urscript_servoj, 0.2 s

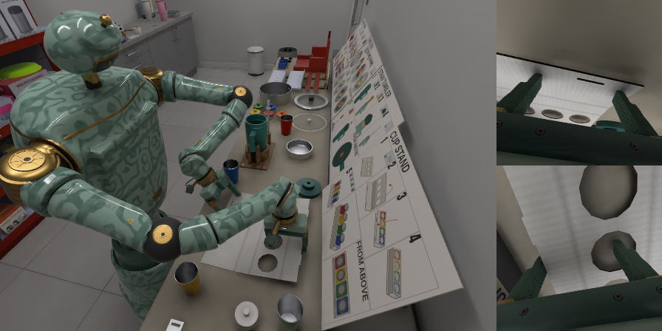R joints 78 9 -72 58 93 -104 -10, 617 -76 23, 10 0 -99, -99 2 -10, 90. L joints 92 16 -118 126 66 -107 154, 409 45 18, 58 -2 -81, 4 100 0, 100. Torso joints 272. Base. Camera 645 -520 698, -22 74 -64, 97 25 -5
servoj([1.3677, 0.1565, -1.2599, 1.0156, 1.6156, -1.8168, -0.1802]) # right
rq_move(47) # right
servoj([1.6016, 0.2744, -2.0617, 2.2003, 1.1565, -1.8641, 2.6956]) # left
rq_move(24) # left
set_torso([0.272])
set_base([0.000, 0.000, 0.0000])

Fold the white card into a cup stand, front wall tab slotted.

servoj([1.3983, 0.1331, -1.2387, 0.9593, 1.7422, -1.9275, -0.1654]) # right
servoj([1.5910, 0.2764, -2.0696, 2.1811, 1.1490, -1.8516, 2.6895]) # left
rq_move(23) # left
set_base([0.000, 0.000, 0.0001])
